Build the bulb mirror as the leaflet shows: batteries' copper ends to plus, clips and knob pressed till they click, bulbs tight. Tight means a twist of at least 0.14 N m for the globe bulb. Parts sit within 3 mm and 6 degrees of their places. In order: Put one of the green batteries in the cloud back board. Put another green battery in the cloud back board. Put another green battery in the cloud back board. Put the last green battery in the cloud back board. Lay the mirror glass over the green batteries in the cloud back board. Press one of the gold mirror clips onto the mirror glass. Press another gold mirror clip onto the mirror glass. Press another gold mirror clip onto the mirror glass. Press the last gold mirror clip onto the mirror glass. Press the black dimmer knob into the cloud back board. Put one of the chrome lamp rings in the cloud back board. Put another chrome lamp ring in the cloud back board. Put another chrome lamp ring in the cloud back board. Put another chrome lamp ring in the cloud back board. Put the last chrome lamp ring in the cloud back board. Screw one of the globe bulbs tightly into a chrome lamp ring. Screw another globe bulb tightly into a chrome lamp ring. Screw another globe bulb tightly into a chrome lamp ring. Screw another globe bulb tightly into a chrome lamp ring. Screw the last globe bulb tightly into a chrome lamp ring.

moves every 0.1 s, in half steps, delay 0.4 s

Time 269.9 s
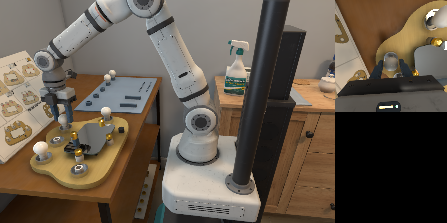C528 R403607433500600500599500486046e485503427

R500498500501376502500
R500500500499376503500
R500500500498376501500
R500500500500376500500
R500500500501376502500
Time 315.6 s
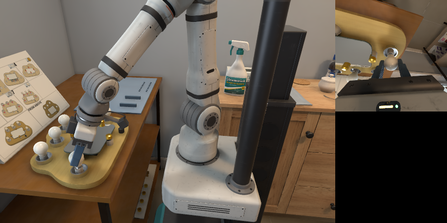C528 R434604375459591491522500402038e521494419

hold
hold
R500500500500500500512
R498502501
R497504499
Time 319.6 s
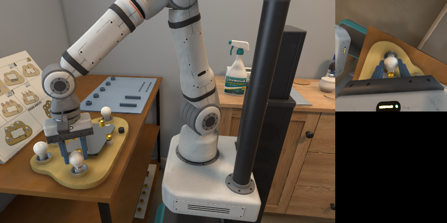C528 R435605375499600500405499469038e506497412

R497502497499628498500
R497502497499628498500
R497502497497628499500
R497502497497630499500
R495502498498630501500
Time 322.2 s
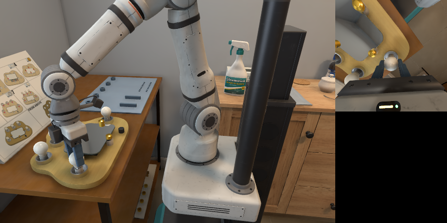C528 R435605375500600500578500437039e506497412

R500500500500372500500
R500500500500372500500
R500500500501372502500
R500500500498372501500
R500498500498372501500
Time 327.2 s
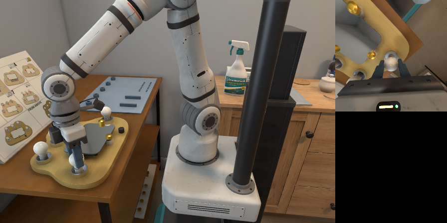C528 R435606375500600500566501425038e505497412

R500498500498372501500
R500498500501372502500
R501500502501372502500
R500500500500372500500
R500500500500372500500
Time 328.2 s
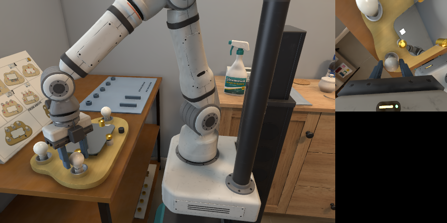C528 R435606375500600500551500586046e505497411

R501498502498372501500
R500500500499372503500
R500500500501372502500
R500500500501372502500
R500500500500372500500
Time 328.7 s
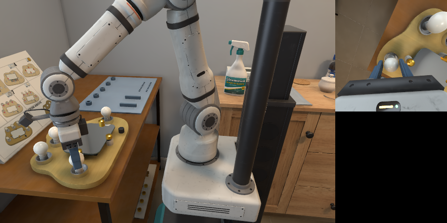C528 R435606375500600500445500584046e505497412

R500500500498372501500
R500500500498372501500
R500498500500372500500
R500498500501372502500
R500500500500388500484
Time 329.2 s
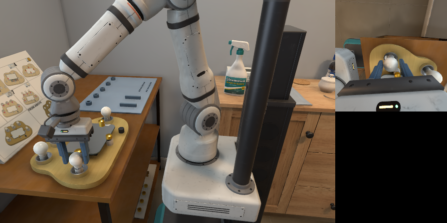C528 R435606375500600500401500487046e505497412

R500500500500472500500
R500500500500564500500
R500500500500616500500
R499500498500626500500
R499500498500628500500
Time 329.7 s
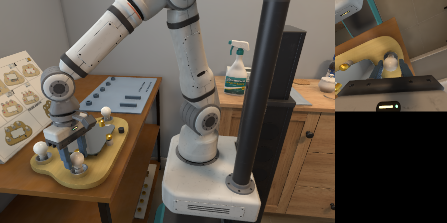C528 R435606375500600500466500406046e505497411

R499500498500630500500
R499500498500630500490
R498500496500630500500
R498500496500628500500
R497500497499628498500
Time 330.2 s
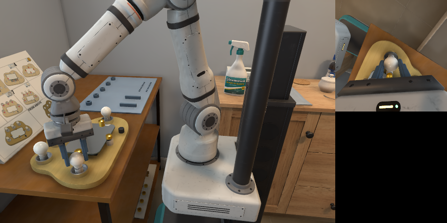C528 R435606375500600500408500462038e505497412

R497500497499628498500
R497500497499630498500
R497500497499630498500
R497500497499630498500
R496500500500628500500
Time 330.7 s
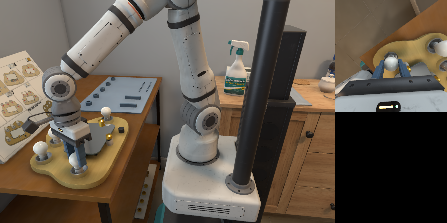C528 R435607375500600500425500567038e505497412

R496500500500628500500
R496500500500628500500
R496500500502630499500
R496500502502630499500
R496500502501630497500
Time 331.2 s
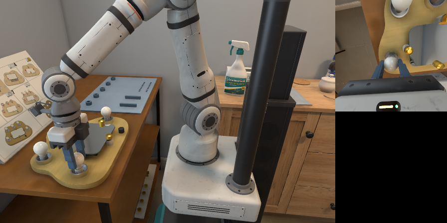C528 R436607375500600500528500596038e505497412

R496500502501628497500
R498500501501628497500
R499500503501628497500
R499500503501622497500
R501500502499580498500
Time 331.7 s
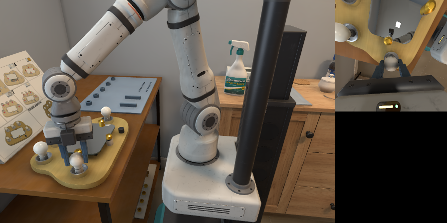C528 R435607375499600500599501516038e505497412

hold
R500500500499506498500
hold
hold
R500500500499450498510
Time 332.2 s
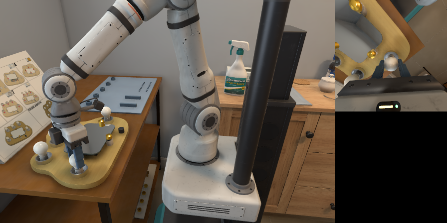C528 R435607375499600500567501426038e505497412

R500500500499402498508
R500500500499378498500
R500500500497376499500
R500500500498376501500
R501500502498376501500
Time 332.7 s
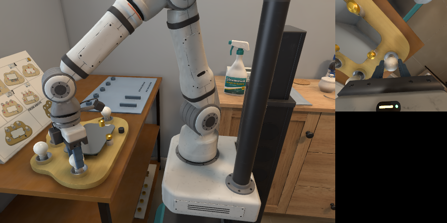C528 R435607375499600500573501432038e505497411

R500500500500376500500
R500498500500376500500
R500500500500376500500
R500500500498376501500
R500500500498376501500
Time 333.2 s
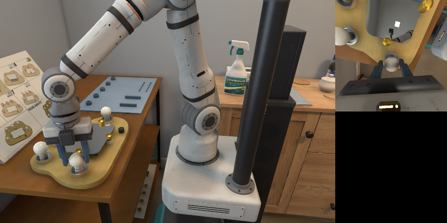C528 R435607375500600500595500532046e505497411

R500500500499376503500
R501498502501376502500
R500500500500376500500
R500500500500376500500
R500500500498376501500
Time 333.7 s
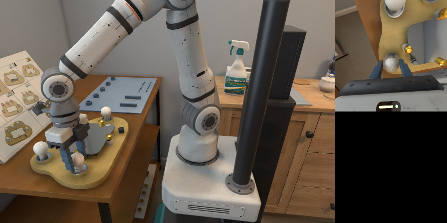C528 R435607375500600500516500599046e504497411

R500498500498376501500
R500500500500376500500
R500500500501376502500
R500500500499392503484
R500500500500474500500
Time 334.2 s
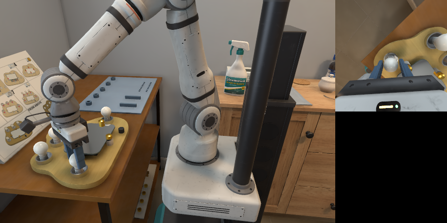C528 R435607375500600500420500560046e505497411

R500500500500564500500
R497500499500616500500
R497500499500630500500
R497500499502632499500
R497500499500630500500
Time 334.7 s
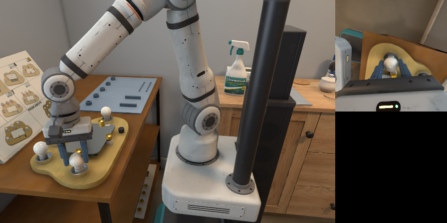C528 R435607375500600500402500480039e505497411

R497500499500630500500
R497500499500630500500
R497500499500632500500
R497500499500626500500
R497500499500604500500
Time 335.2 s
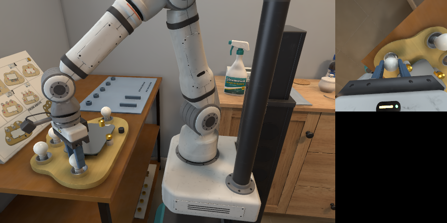C528 R435607375500600500435500576038e505497411

R497500499499578498500
R497500499499562498500
R497500499500558500500
R497500499502558499500
R497500499502558499500
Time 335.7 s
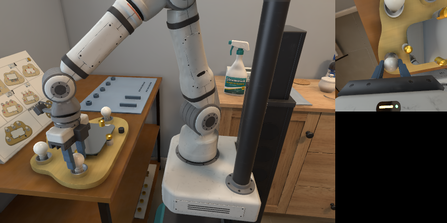C528 R435607375500600500534500594038e505497411

R497500499502558499500
R497500499502558499500
R497500499502558499500
R497500499501558497500
R497500499501558497500
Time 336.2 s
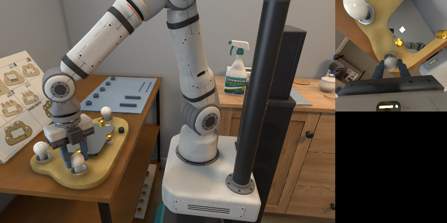C528 R435607375500600499575501566038e505497411

R500500500500500500500
hold
hold
hold
hold
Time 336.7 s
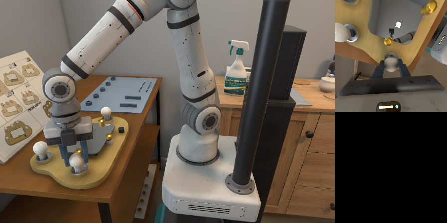C528 R435607375499600500597501523038e505497411

R500500500500502500500
R500500500500516500500
R500500500500530500500
R500500500500528500500
hold
hold
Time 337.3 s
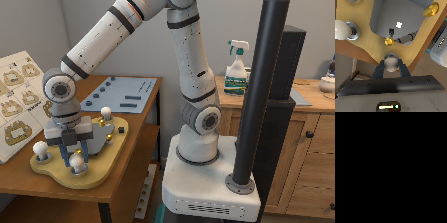C528 R435607375499600500595501532038e505497412

hold
R500500500500502500512
hold
hold
hold
hold
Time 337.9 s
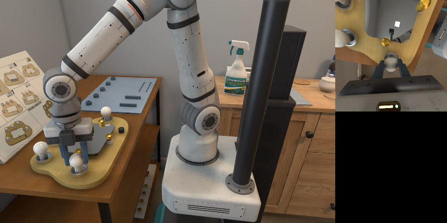C528 R435607375499600500598501518038e505497412

hold
R500480500
R500456500500498500500
R499428503500492500500
R501410508500480500500
R502396521500452500500
R508394534500424500500
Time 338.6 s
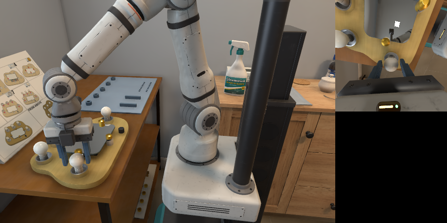C528 R435606375499600500599501517050e506497412

R507404536500414500500
R505420533500420500500
R504442524500440500500
R503462518500460500500
R502480510502480499500
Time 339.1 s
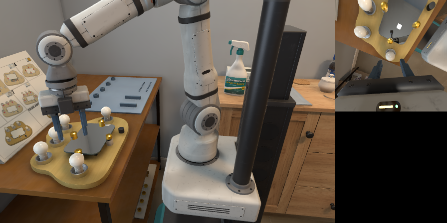C528 R436584379499600499588501547050e516494418

R499492503502492499500
hold
hold
hold
hold
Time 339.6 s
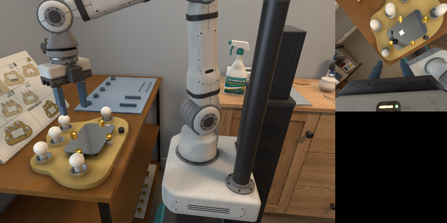C528 R437570385499600499558501582050e522494421

hold
hold
hold
hold
hold
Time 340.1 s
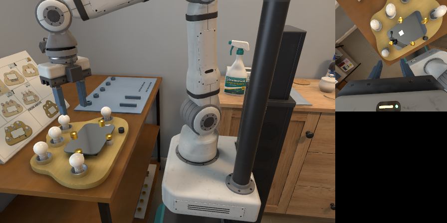C528 R437570385500600500557501582050e522494421

hold
hold
hold
hold
hold
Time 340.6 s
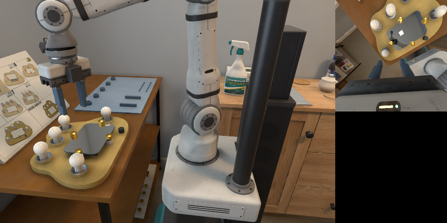C528 R437570385500600500557501582050e522494421

done
